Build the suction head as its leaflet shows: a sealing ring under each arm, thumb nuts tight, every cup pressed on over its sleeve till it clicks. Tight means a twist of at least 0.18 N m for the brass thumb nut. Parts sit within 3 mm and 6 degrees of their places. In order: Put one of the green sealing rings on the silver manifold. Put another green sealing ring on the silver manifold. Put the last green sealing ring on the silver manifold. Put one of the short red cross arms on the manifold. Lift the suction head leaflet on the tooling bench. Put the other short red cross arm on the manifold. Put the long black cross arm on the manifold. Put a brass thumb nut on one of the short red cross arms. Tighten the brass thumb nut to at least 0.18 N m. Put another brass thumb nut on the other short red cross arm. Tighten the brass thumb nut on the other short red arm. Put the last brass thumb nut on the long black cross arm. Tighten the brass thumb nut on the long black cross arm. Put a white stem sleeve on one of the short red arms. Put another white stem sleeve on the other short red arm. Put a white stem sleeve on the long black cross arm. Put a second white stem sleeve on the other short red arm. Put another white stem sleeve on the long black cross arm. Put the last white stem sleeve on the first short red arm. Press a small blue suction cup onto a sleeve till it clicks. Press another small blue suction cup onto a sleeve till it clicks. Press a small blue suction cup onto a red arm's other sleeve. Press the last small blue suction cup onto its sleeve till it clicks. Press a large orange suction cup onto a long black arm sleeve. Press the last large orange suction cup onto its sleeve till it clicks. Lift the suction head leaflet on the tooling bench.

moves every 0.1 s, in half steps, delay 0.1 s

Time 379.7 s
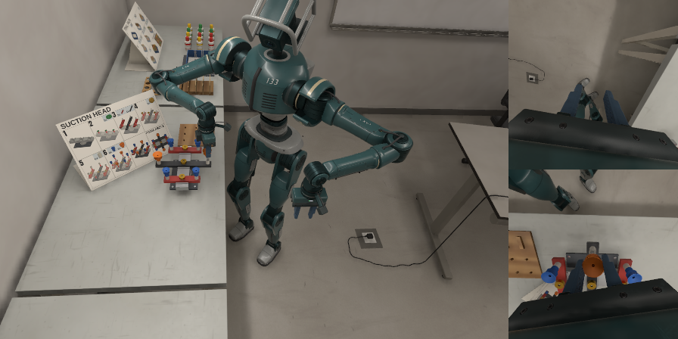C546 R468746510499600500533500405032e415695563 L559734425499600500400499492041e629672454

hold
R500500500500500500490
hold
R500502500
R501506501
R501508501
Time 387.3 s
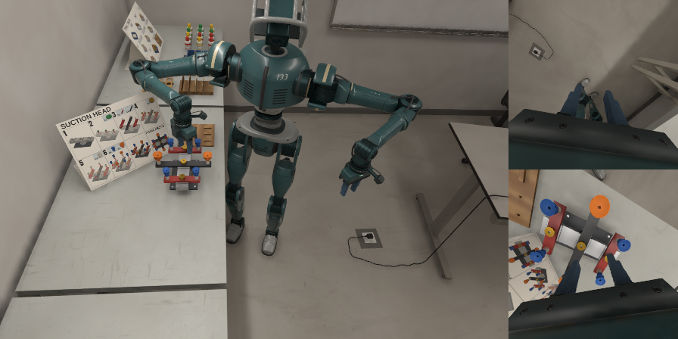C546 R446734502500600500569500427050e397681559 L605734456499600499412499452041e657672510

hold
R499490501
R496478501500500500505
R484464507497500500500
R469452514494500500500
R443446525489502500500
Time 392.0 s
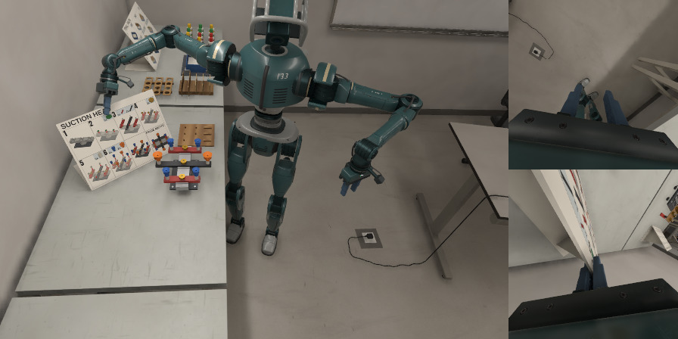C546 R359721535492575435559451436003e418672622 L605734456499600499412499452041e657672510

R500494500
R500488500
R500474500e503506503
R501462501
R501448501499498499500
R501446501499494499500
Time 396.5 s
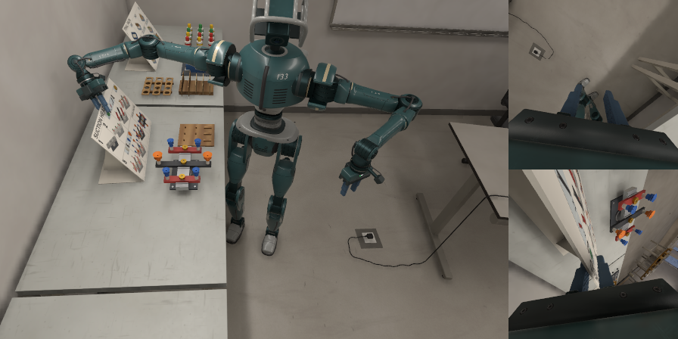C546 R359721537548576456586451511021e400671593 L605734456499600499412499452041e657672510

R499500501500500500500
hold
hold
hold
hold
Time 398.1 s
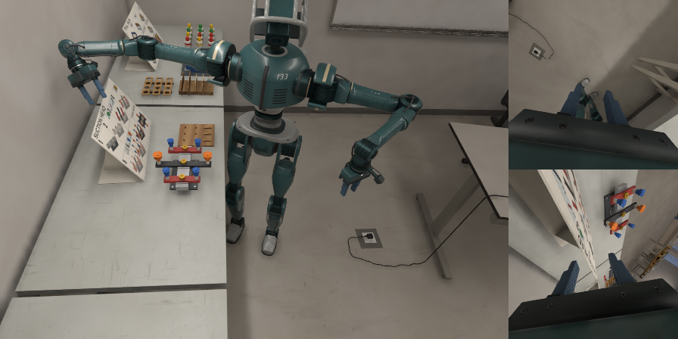C546 R355705536548575456586451510055e399670588 L605734456499600499412499452041e657672510

R542472480
R567476470
R588484461500500500500
R599494455
R599498452e517506540
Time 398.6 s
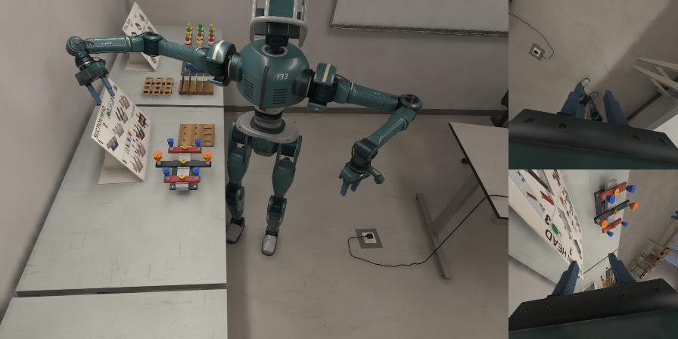C546 R369699530548576456587451511055e402670599 L605734456499600499412499452041e657672510

R586502459e511506528
R569504468e507504518
R547508476e503500511
R528510486e503502506
R513508493
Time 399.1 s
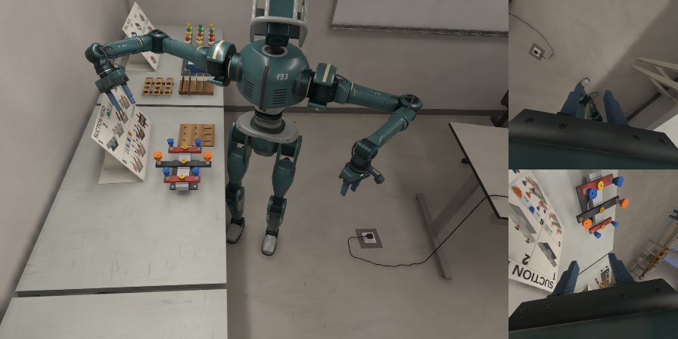C546 R389700520548575455587451511055e406671606 L605734456499600499412499452041e657672510

R504504499
hold
hold
hold
hold
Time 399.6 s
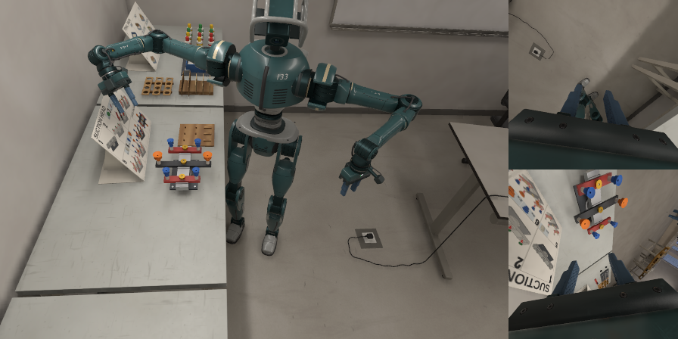C546 R391701519548575455586451511055e406671606 L605734456499600499412499452041e657672510

hold
hold
hold
hold
hold
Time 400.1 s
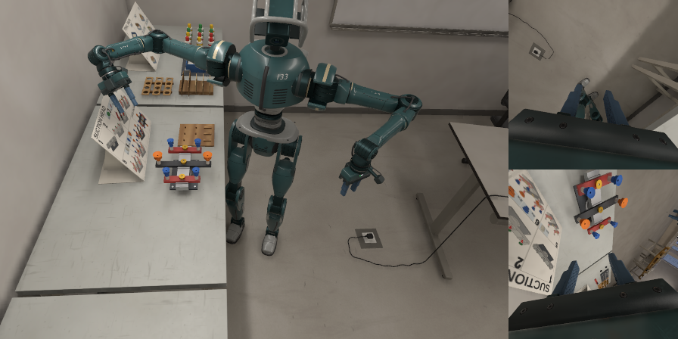C546 R391701520548575455586451511055e406671606 L605734456499600499412499452041e657672510

done
